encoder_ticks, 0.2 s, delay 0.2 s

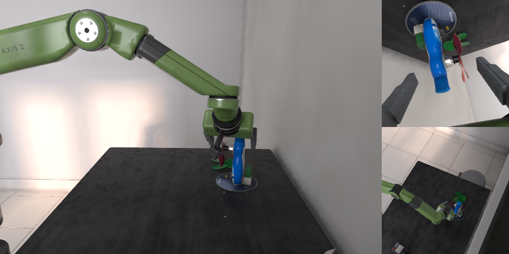R joints 45 71 51 -102 -72 91, 547 -306 135, 64 41 -65, -53 85 1, 99. Camera -29 -768 388, 65 71 -28, 73 -68 0
2565,2858,2632,888,1233,3081,99

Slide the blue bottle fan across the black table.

2545,2888,2601,888,1250,3088,99
